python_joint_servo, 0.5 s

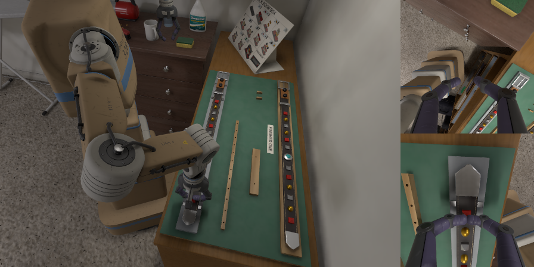R joints 95 92 -117 118 -69 -11 -37, 211 -501 37, 0 0 -100, -87 49 -1, 0, tips 0 -8 128, 0 5 129. L joints 128 34 -115 129 -69 21 3, 307 236 213, 0 0 -100, 100 1 0, 25, tips 0 21 146, 0 -20 147. Torso joints 515. Base. Camera 102 -813 757, 23 61 -76, 95 -31 4
right.servo_j([1.655, 1.613, -2.043, 2.054, -1.204, -0.193, -0.650])
right.gripper.move(0.000)
right.move_thumb(0.000, -0.008, 0.128)
right.move_index(0.000, 0.005, 0.129)
left.servo_j([2.228, 0.601, -2.002, 2.258, -1.204, 0.369, 0.048])
left.gripper.move(0.025)
left.move_thumb(0.000, 0.021, 0.146)
left.move_index(0.000, -0.020, 0.147)
torso.move(0.515)
base.move(0.000, 0.000, 0.000)

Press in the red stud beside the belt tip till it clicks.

right.servo_j([1.664, 1.620, -2.011, 2.075, -1.248, -0.179, -0.630])
right.move_thumb(0.000, -0.005, 0.129)
right.move_index(0.000, -0.002, 0.128)
left.servo_j([2.229, 0.601, -2.002, 2.254, -1.205, 0.372, 0.045])
